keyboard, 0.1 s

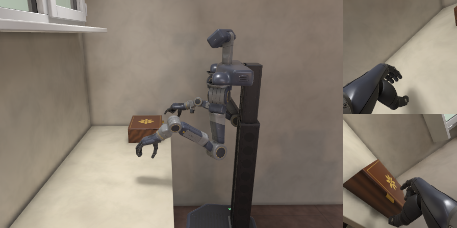R -3 585 1866, -48 82 30, -87 -50 -3, 55, tips 15 -1 124, 15 94 125, 6 43 74, -9 40 66, -21 39 60. L -129 611 1264, -17 98 3, 97 18 -15, 49, tips 15 -15 125, 21 -79 125, 4 -79 125, -13 -80 121, -28 -82 109. Base. Camera 1542, 0 29 96, 100 0 0

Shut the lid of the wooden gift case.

esc
